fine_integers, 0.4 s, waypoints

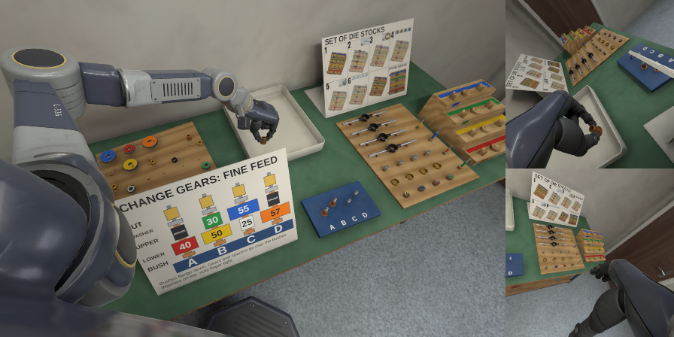R 432 -401 451, 0 0 -100, 100 0 0, 96, tips 15 -12 123, 21 106 124, 4 106 125, -13 107 122, -28 104 102. L 563 195 183, 0 0 -100, -68 74 0, 1, tips 15 -34 124, 18 -56 126, 6 -45 63, -10 -42 56, -22 -42 51. Base. Head 24 56. Camera 100 28 739, 52 23 -83, 40 -92 0
43241,-40101,45104,-22213,-22183,13,9600,1494,-1204,12306,2111,10565,12424,395,10632,12533,-1255,10668,12163,-2814,10436,10223,56344,19455,18301,-11421,29264,57,144,1528,-3438,12393,1782,-5643,12636,617,-4521,6275,-1034,-4211,5600,-2201,-4205,5062,0,0,0,4112,9704

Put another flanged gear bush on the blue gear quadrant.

43207,-40154,45075,-22215,-22182,24,9600,1492,-1200,12307,2112,10562,12425,393,10631,12533,-1256,10666,12164,-2815,10434,10224,59377,10143,19274,-14537,27875,-32,1,1928,-4838,11993,1899,-4103,12070,618,-4522,6264,-1055,-4233,5588,-2162,-4205,5046,0,-4,-4,4105,9700
